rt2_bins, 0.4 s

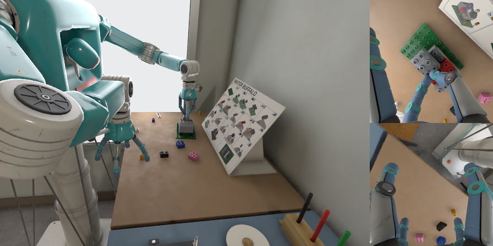R 273 -201 111, 0 1 -100, 0 100 1, 126, tips 0 -73 123, 72 0 123, 0 72 123, -72 0 123. L 491 209 98, 0 0 -100, 100 -3 0, 0, tips 0 5 123, 96 0 108, 0 -8 124, -93 0 111. Base. Camera 410 -724 478, 7 90 -42, 100 -5 6

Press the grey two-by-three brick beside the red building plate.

0 128 128 128 128 128 128 0 128 128 128 128 128 128 128 128 128 128 128 128 128 129 115 128 128 128 255 128 112 116 124 128 131 128 151 109 132 128 131 128 128 128
